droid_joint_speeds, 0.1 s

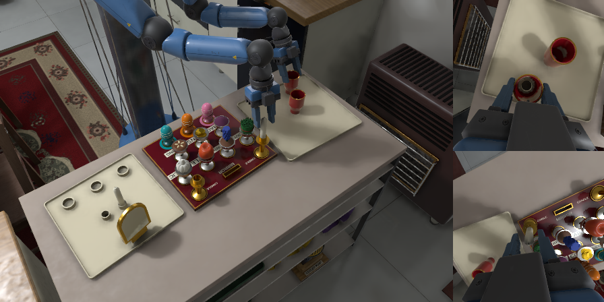R joints -31 42 56 -9 -89 45, 636 76 176, 22 -5 -97, -26 -97 0, 39. L joints 30 -5 105 14 -76 -30, 465 378 87, 47 1 -88, 0 -100 -1, 56. Torso joints 716. Base. Camera 1229 -521 1029, -51 38 -77, 62 78 -2

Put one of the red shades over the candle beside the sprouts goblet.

[0.07, -0.11, 0.65, 0.02, -0.52, -0.19, 0.59, -0.07, 0.03, 0.34, -0.05, -0.35, 0.16, 0.47, 0.000, 0.000, 0.000, 0.00]
